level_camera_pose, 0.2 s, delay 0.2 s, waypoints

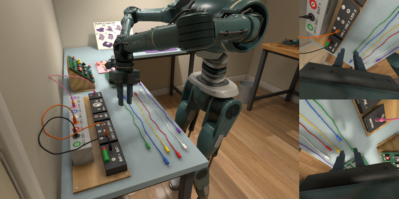R -170 422 1027, -18 97 15, -98 -18 -2, 28. L -95 368 654, -3 97 -23, 75 17 64, 28. Base. Camera 1365, 0 48 88, 100 0 0
R457606507482597515402482498028 L476592414497597477575517564028 B500500500

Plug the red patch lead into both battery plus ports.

R472608508480586547403490477029 L503601401517585451588509546029
